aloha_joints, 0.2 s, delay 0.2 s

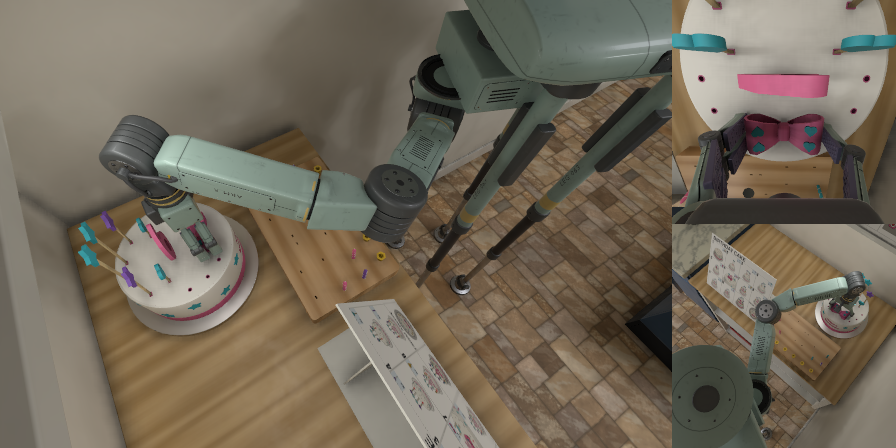R joints -61 108 80 76 75 103 139, 764 201 988, 0 0 -100, 38 -92 0, 87. Torso joints 609. Base. Camera 553 539 1591, -9 -46 -88, -99 16 1
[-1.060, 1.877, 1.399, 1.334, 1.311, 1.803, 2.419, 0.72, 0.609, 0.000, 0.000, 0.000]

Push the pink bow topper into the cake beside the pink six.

[-1.061, 1.875, 1.400, 1.337, 1.312, 1.801, 2.418, 0.85, 0.609, 0.000, 0.000, 0.000]
